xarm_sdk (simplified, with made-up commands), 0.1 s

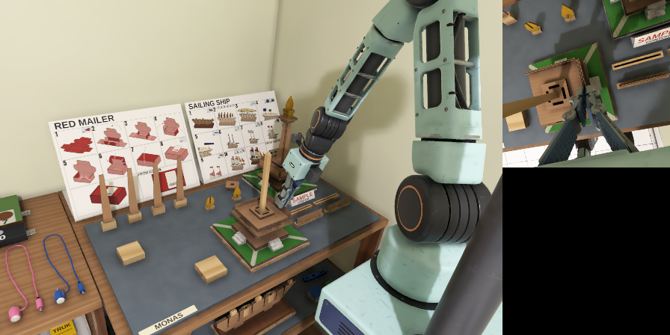R 442 -64 126, 31 9 -95, 0 -100 -9, 3. Base. Camera -141 525 674, 69 -55 -48, -59 -81 8
arm.set_servo_cartesian([442.5, -63.7, 125.9, -174.4, -18.1, -2.0])
arm.set_gripper_position(16)
base.move(0.0, 0.0, 0.0)

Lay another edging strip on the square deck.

arm.set_servo_cartesian([442.9, -59.5, 121.9, -179.2, -18.1, -0.5])
arm.set_gripper_position(0)
base.move(0.0, 0.1, 0.0)
